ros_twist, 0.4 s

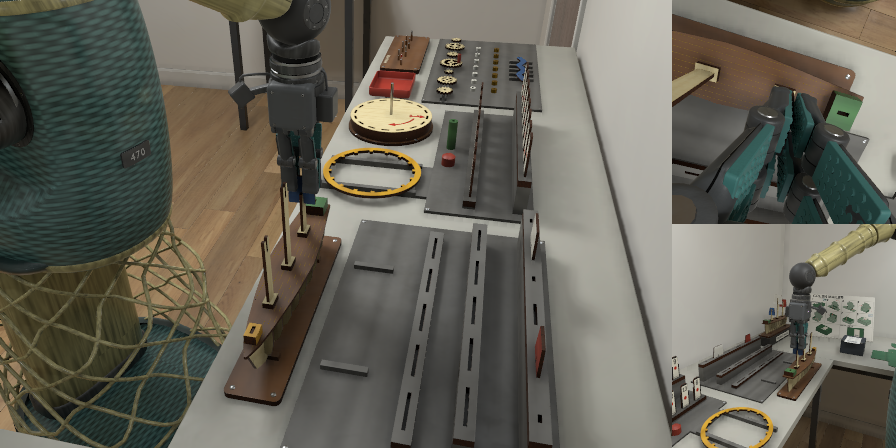R 530 -3 163, -1 1 -100, -31 95 1, 3. Base. Camera 960 -615 591, -43 71 -56, 86 52 -1

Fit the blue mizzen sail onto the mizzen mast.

twist: {linear: {x: 0.000, y: 0.000, z: -0.042}, angular: {x: 0.00, y: 0.00, z: 0.00}}
gripper: {position: 0.000}
cmd_vel: {linear: {x: 0.000, y: 0.000}, angular: {z: 0.000}}
